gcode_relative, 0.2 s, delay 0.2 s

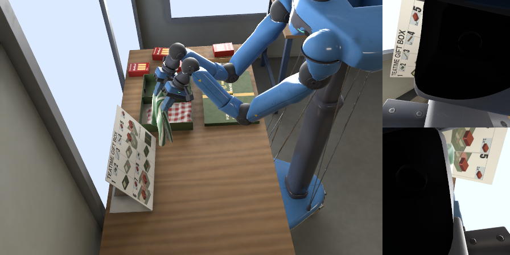R 667 -59 316, 48 15 -86, 83 25 51, 7. L 636 49 323, 55 16 -82, -78 -24 -57, 4. Base. Camera 574 1139 1397, -3 -67 -75, -99 9 -4

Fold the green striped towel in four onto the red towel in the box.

T1 G91 G1 X11.0 Y-41.6 Z-0.5 A0.1 B0.0 C-4.2 S4.6
T2 G91 G1 X18.7 Y-38.3 Z0.4 A0.2 B1.1 C-4.3 S0.0
